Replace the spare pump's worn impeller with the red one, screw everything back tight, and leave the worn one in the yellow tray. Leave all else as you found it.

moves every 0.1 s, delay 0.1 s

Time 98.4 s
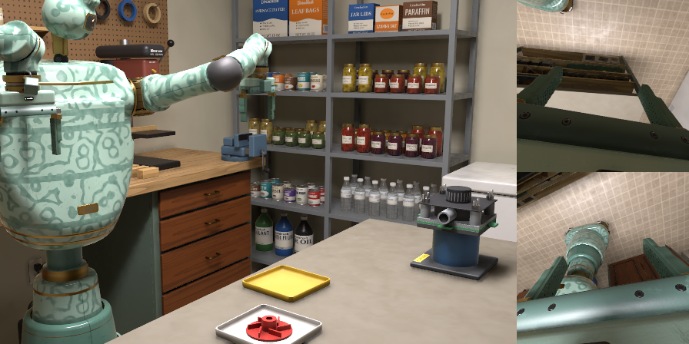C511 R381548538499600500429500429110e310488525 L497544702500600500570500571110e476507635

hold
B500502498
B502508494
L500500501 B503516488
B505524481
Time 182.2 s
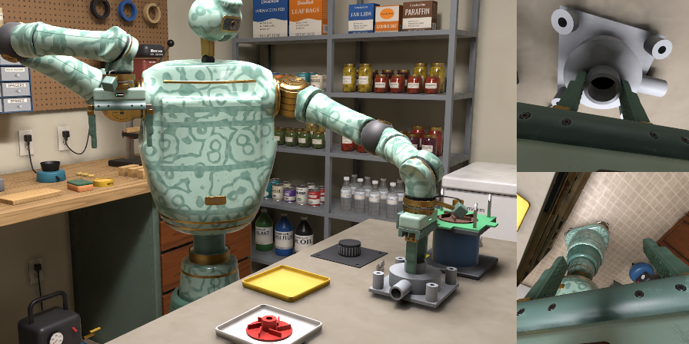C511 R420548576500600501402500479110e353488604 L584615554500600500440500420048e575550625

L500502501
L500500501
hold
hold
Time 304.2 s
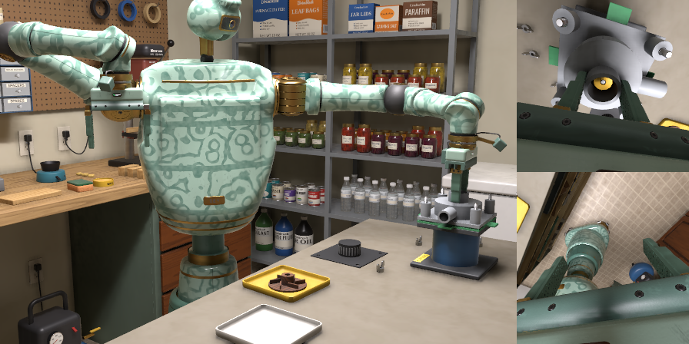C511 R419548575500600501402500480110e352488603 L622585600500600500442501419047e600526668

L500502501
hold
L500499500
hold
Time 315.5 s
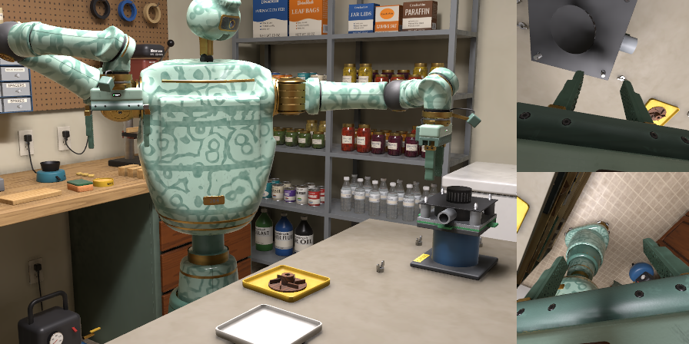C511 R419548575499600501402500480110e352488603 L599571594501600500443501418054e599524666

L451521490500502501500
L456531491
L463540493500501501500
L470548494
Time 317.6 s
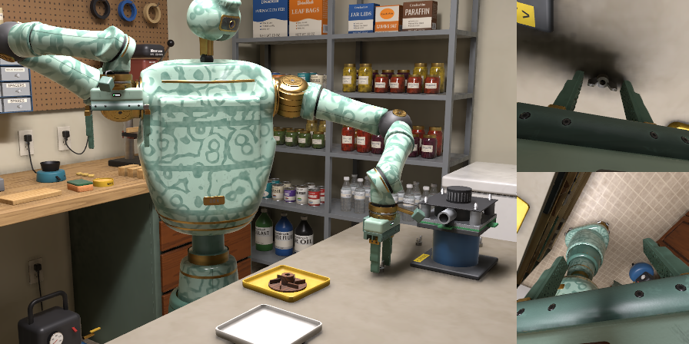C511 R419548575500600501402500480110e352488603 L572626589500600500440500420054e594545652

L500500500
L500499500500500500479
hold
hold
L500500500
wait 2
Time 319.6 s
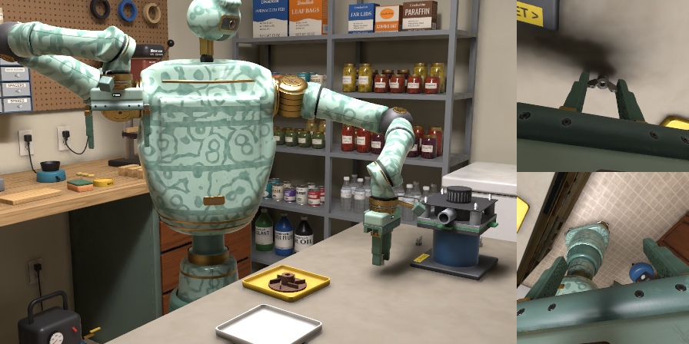C511 R419548575500600501402500480110e352488603 L573616589500600500440500420039e596540655

L508446502500496500500
L513445504501494500500
L517446505501493501500
L523448507501490501500
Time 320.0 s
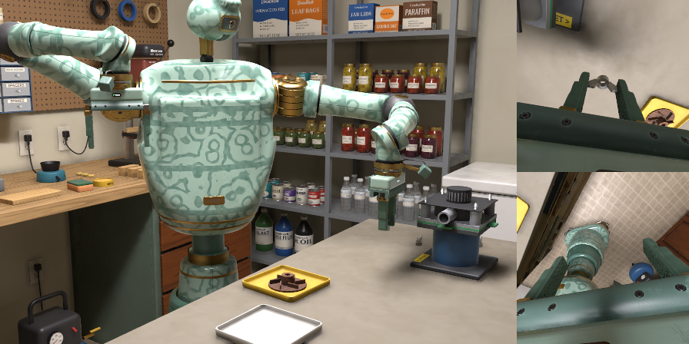C511 R419548575500600501402500480110e352488603 L577594590500600500446500416039e598531660

L529452508501487500500
L535458510500485500500
L539465511500483500500
L537481511501483500500
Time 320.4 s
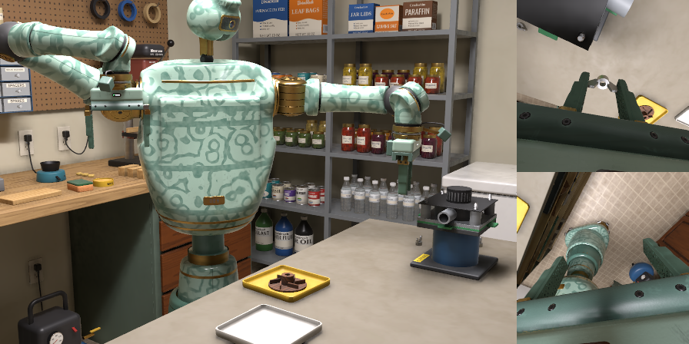C511 R419548575500600501402500480110e352488603 L591574594500600499463499407039e599525666

L530496509501486500500
L517507505500493499500
L506511502500498499500
L501508501
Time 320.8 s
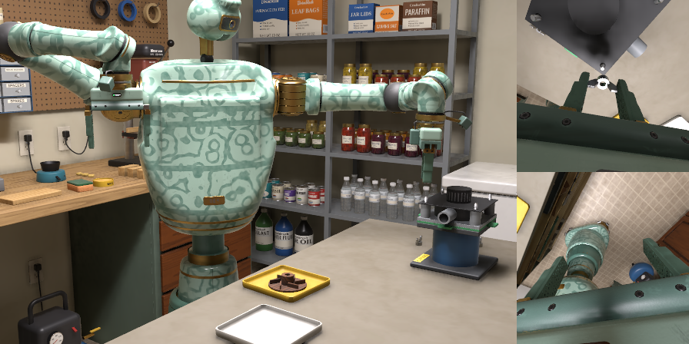C511 R419548575500600501402500480110e352488603 L601573597500600500479500402039e600525669

L500503500
hold
hold
hold
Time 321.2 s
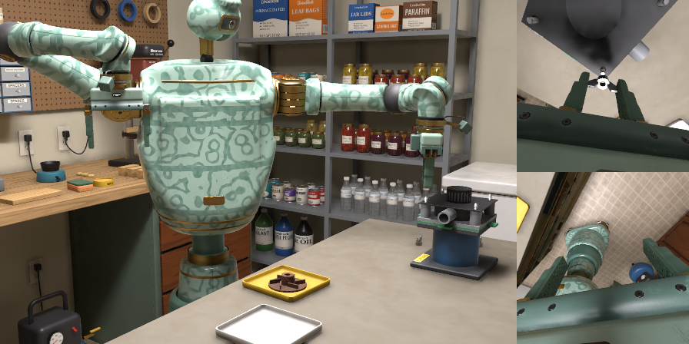C511 R419548575500600501402500480110e352488603 L601575597500600500479500402039e600526669

L500501501
L500503501
L500505500
L500505500
L500504500
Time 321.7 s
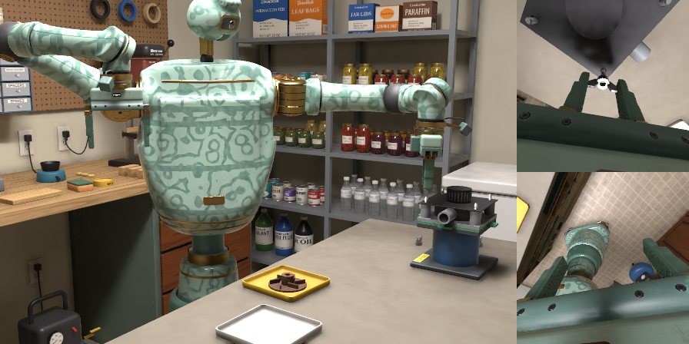C511 R419548575500600501402500480110e352488603 L601577597500600500479500402039e600526669

L500504501
L500505501
L500505500
L499505500
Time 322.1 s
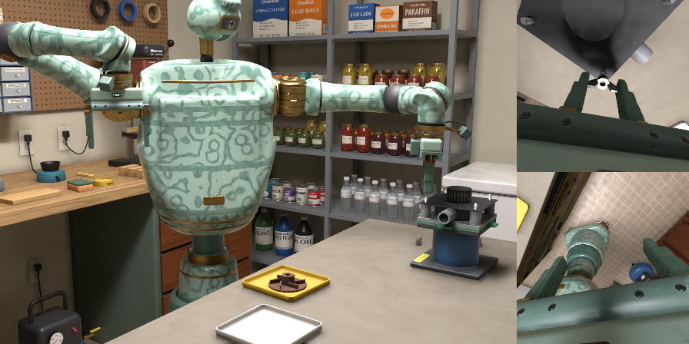C511 R419548575500600501402500480110e352488603 L601579597500600500479500402039e600527669

L499504500
L500504500
L500505501
L500505501
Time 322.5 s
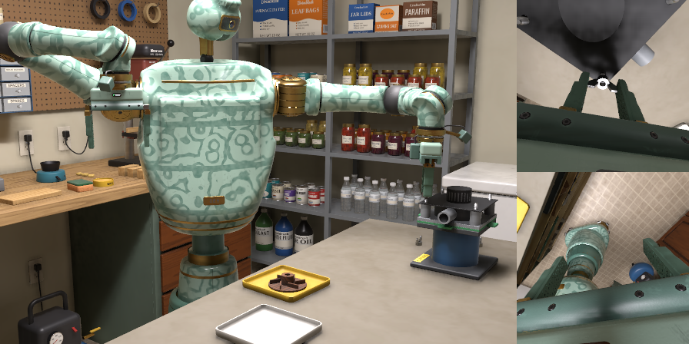C511 R419548575500600501402500480110e352488603 L601581597500600500479500402039e600527669

L500504500
L500504500
L500504501
L500503501
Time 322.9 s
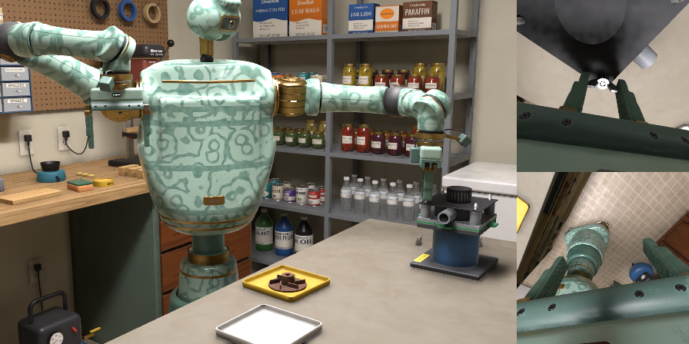C511 R419548575500600501402500480110e352488603 L601583597500600500479500402039e600527669

L500500500
hold
hold
hold
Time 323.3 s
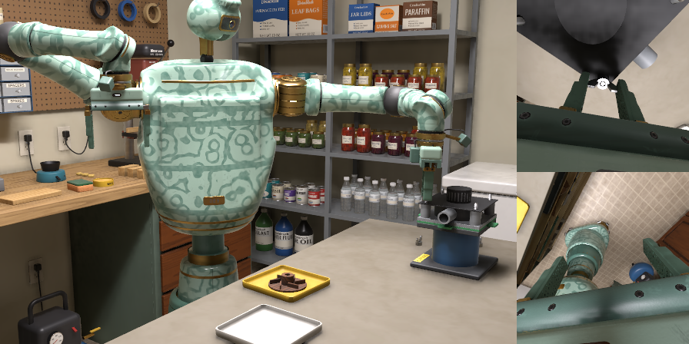C511 R419548575500600501402500480110e352488603 L601583597500600500479500402039e600528669

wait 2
L500500501500503500500
L500500501499519500500
L500501501499536500500
L500501500499545500500
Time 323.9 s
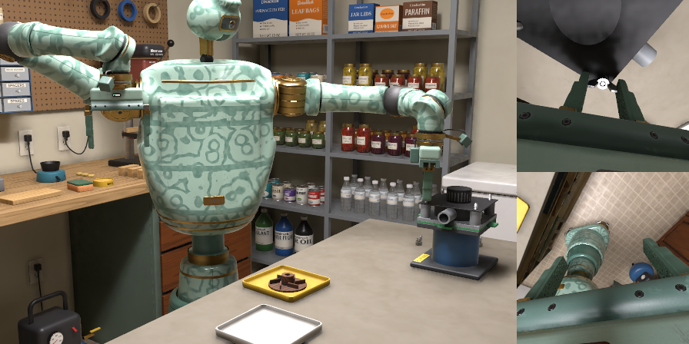C511 R419548575500600501402500480110e352488603 L601583597500600500460500408039e600527669

L500501500499546500500
L500501501499547501500
L500501501499543501500
L500501501499527501500
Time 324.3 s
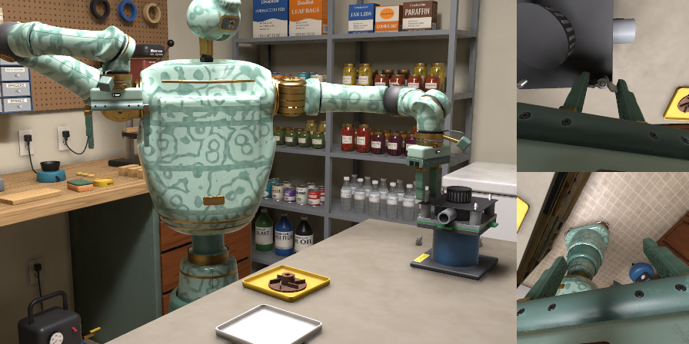C511 R419548575500600501402500480110e352488603 L601583597500600500411500454039e600527669

L500501501500510501513
hold
hold
hold
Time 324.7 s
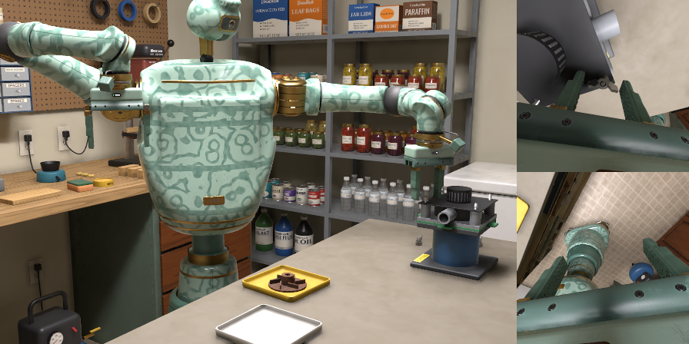C511 R419548575500600501402500480110e352488603 L601583597500600500405500470052e600527669

L500497500
L500491500
L500486500
L500485502500502500500
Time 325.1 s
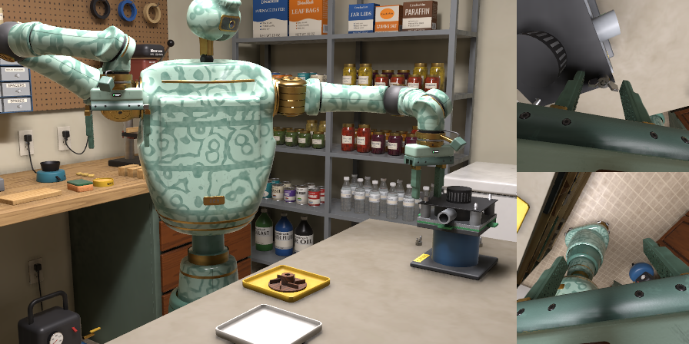C511 R419548575500600501402500480110e352488603 L601581597500600500405500469052e600526669

L500488504500505500500
L501493507500513500500
L501497511500521500460
L501499512500521500460
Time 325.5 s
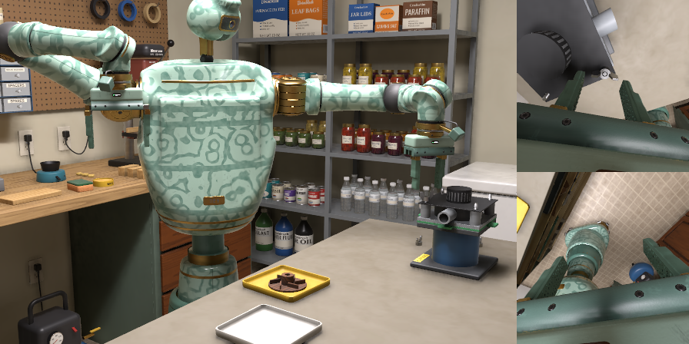C511 R419548575500600501402500480110e352488603 L602577599500600500401500483052e600525672

L501500510500517500460
L501500506500510500487
hold
hold
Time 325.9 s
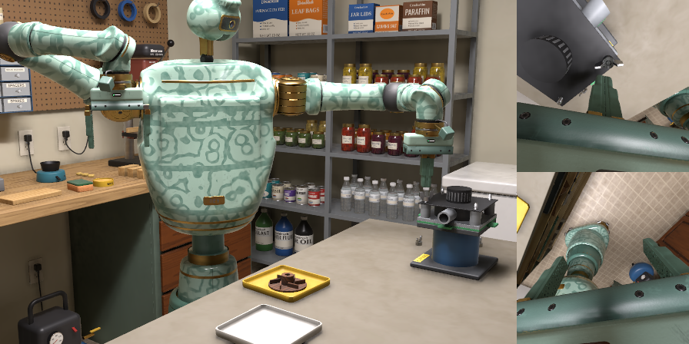C511 R419548575500600501402500480110e352488603 L602577602500600500400500504000e600525674

hold
hold
L499504500
L499509500
L501509500
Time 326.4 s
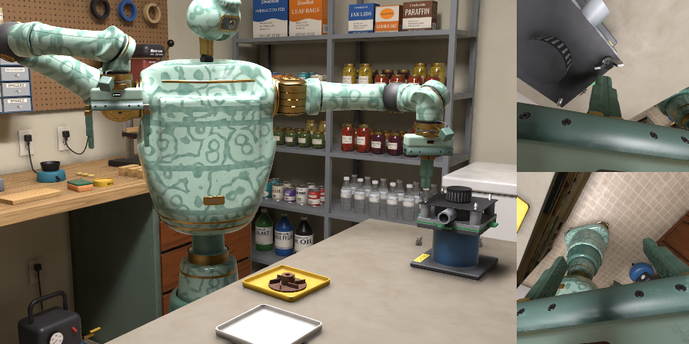C511 R419548575500600501402500480110e352488603 L602579602500600500400500504000e600525674

L503505499
L506501497
L508500495
L509500489
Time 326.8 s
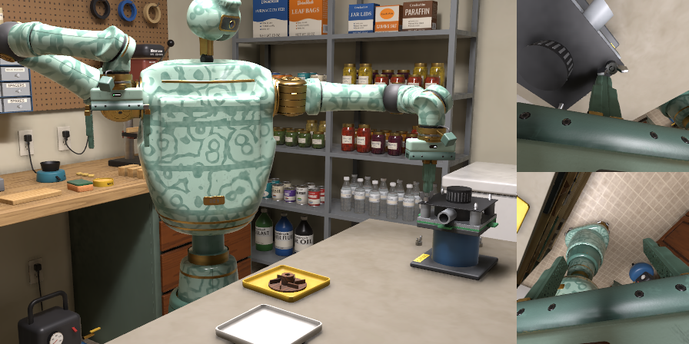C511 R419548575500600501402500480110e352488603 L604580601500600500400500504000e600526673

L508500484499500500500
L501499480
L494499480
L486500485
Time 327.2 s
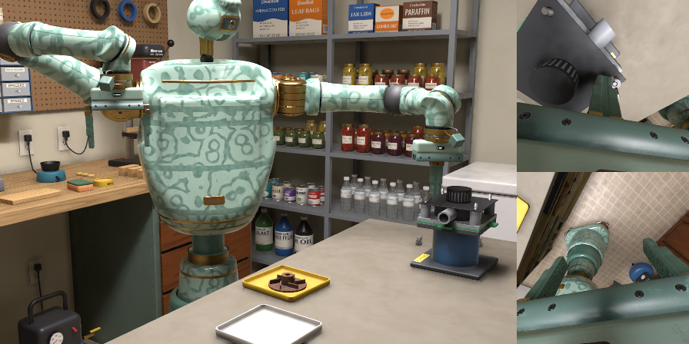C511 R419548575499600501402500480110e352488603 L605580593500600500400500504000e599527665

L481500494500500500500
L479499503
L480499510
L487500517
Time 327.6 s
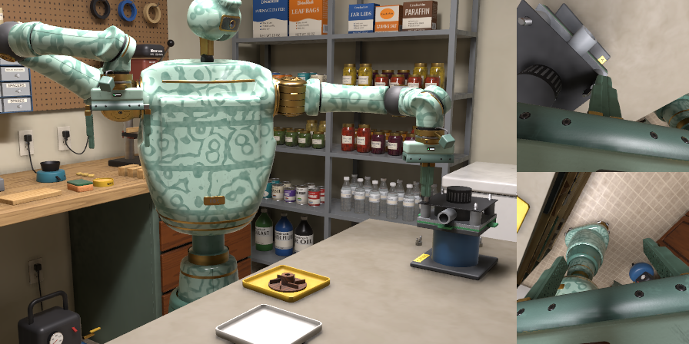C511 R419548575499600501402500480110e352488603 L597580593500600500400500504000e599527666

L496500521
L505500521
L513500517
L518500509
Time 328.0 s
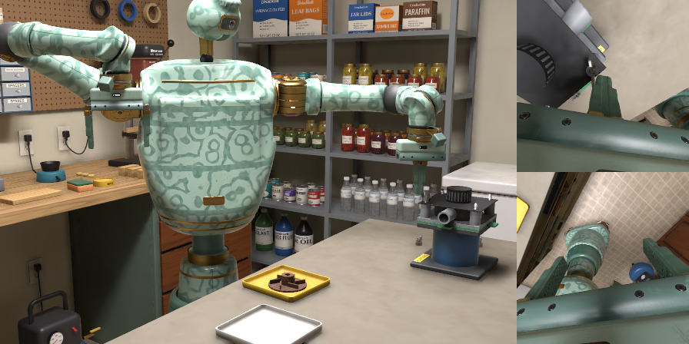C511 R419548575500600501402500480110e352488603 L598580601500600499400500504000e600526673

L521500501
L520500492
L514500485
L505500481
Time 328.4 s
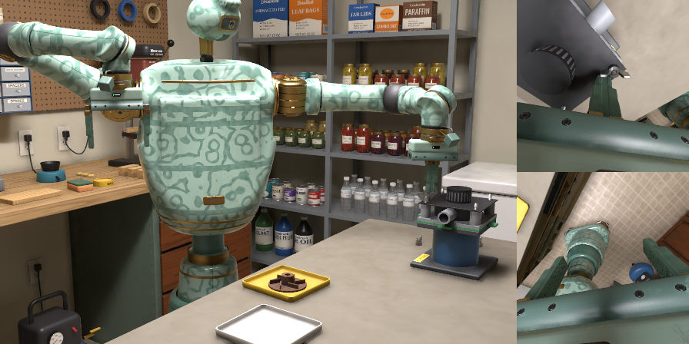C511 R419548575500600501402500480110e352488603 L606581599499600500400499504000e600527670

L497499480e498500482
L488499483e499497485
L482500489e499499490
L480500499
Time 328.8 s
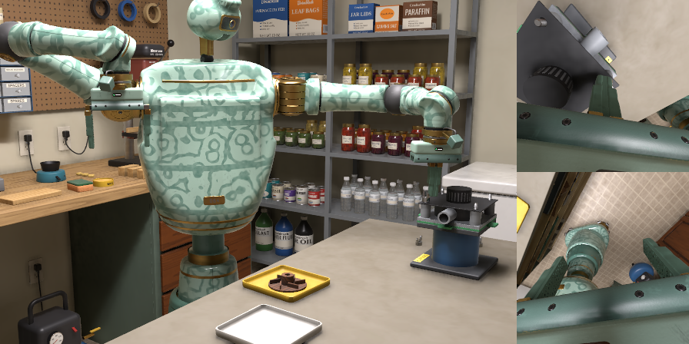C511 R419548575499600501402500480110e352488603 L602581592500600500400500504000e599526664

L479500506
L484500515
L493499519
L502499520
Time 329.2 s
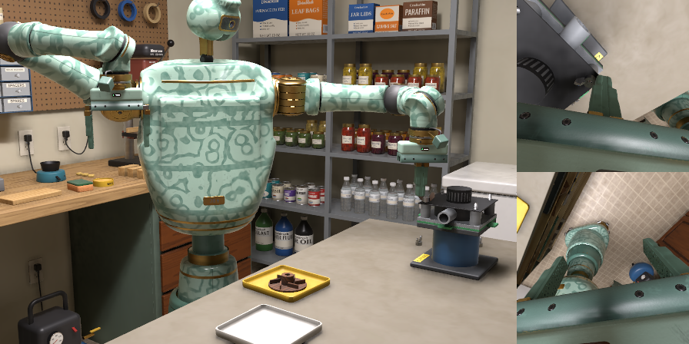C511 R419548575500600501402500480110e352488603 L596581596500600499400500504000e600526669

L510500519
L516500513
L520500505
L521500496
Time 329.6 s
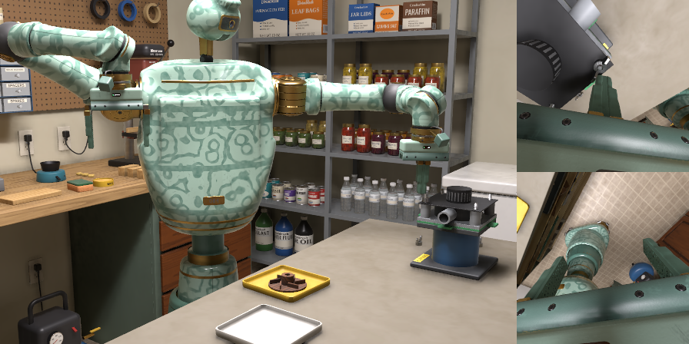C511 R419548575500600501402500480110e352488603 L601581601499600500400499504000e600526674

L517500488
L508500482
L500500479
L492500481
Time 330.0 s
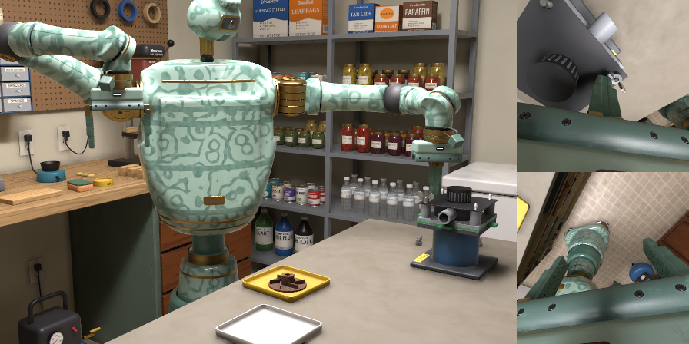C511 R419548575500600501402500480110e352488603 L606581595499600500400499504000e599527667

L485500486
L480499496
L478499504
L482499512
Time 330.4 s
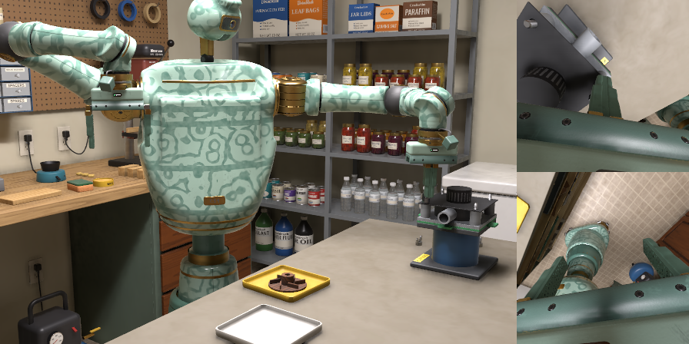C511 R419548575499600501402500480110e352488603 L599581593500600500400500504000e599527665

L489500517
L498500520
L507500520
L514500516
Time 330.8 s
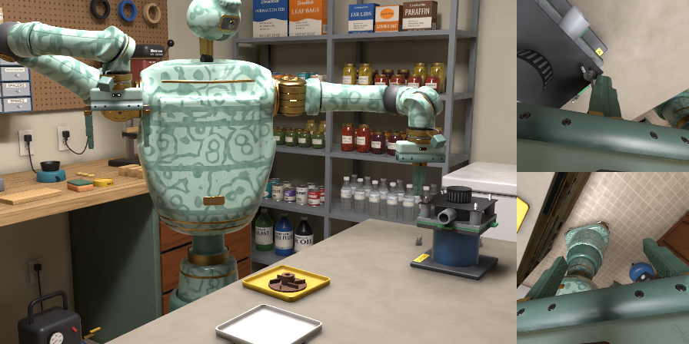C511 R419548575500600501402500480110e352488603 L597581600500600499400500504000e600526672

L519500508
L521500499
L519500491
L512500484
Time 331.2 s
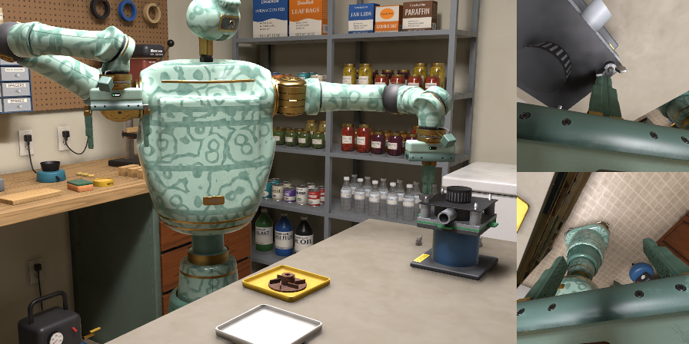C511 R419548575500600501402500480110e352488603 L605581600499600500400500504000e600526672

L504500480
L495499480
L487500484
L481500492
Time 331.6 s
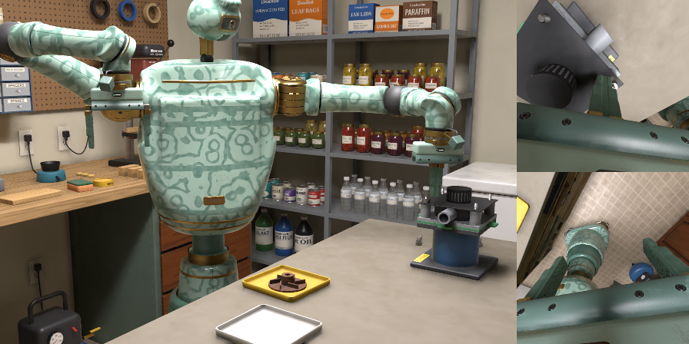C511 R419548575499600501402500480110e352488603 L604581592500600500400500504000e599527664

L479499501
L480499509
L486500516
L495500520
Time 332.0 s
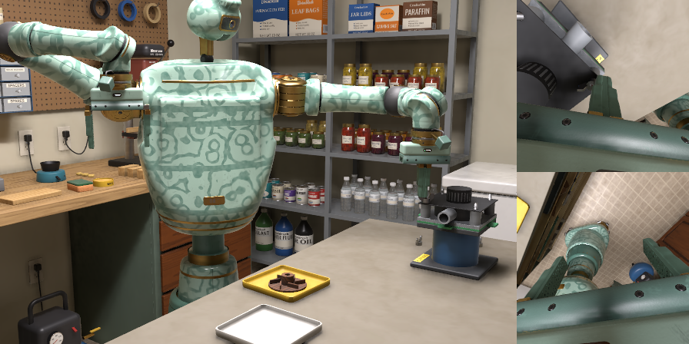C511 R419548575500600501402500480110e352488603 L596581595501600499400501504000e599527668

L501500520
L503499514
hold
hold
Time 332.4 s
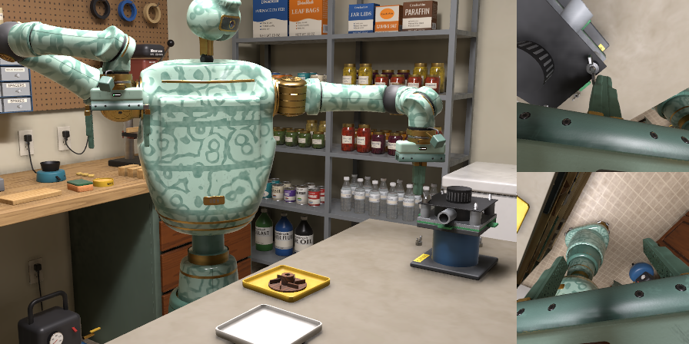C511 R419548575500600501402500480110e352488603 L597581600500600499400500504000e600526673

hold
hold
hold
L501500500
hold
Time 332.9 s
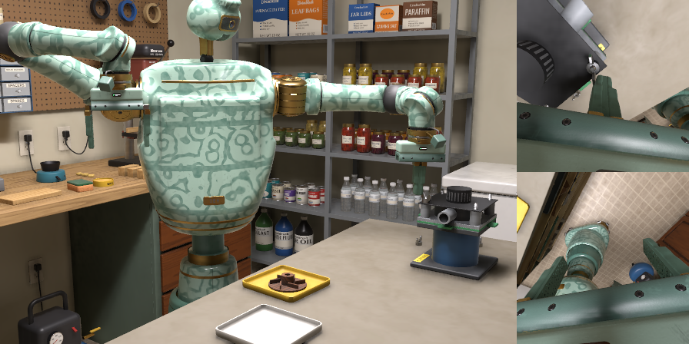C511 R419548575500600501402500480110e352488603 L597581600500600500400500504000e600526673

hold
L500496499
L500491498
L500491498
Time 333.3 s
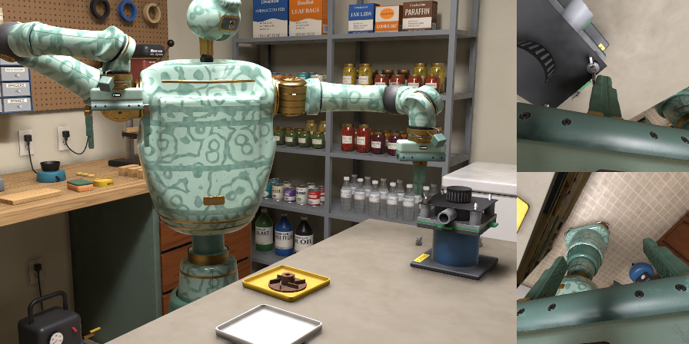C511 R419548575500600501402500480110e352488603 L597580600500600500400500504000e600526672

L501494498500500500520
L504497497
L507499496500501500500
L508500495
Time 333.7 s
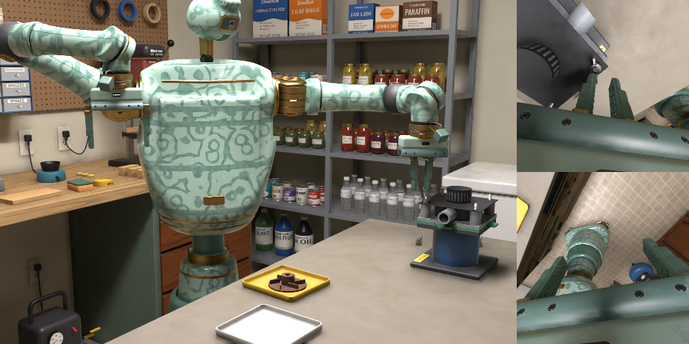C511 R419548575500600501402500480110e352488603 L599578598500600500400500504020e600526671

L507500495
L505499496
L503500498
L501504499
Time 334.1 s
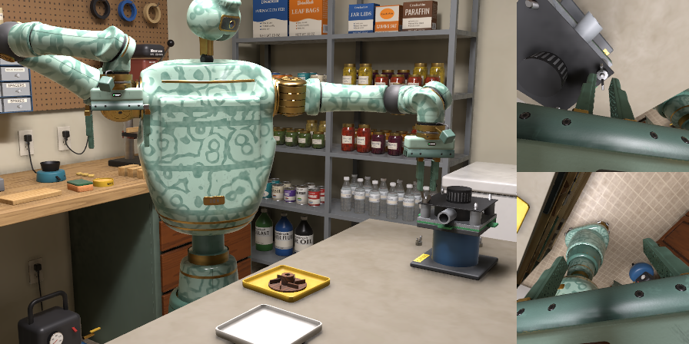C511 R419548575500600501402500480110e352488603 L601578597500600500400500505020e600526669

L500508500
L500509501
L500508501500503500500
L500505500500516500500
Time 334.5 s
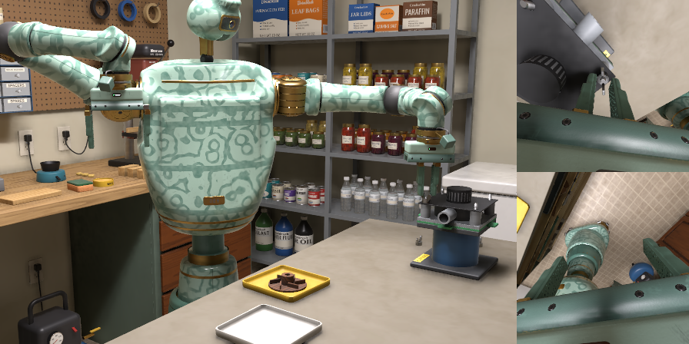C511 R419548575500600501402500480110e352488603 L601582597500600500400500506020e600527669

L500502500499531500500
L500499500499538500500
L500499501500539500500
L500499501500534500500
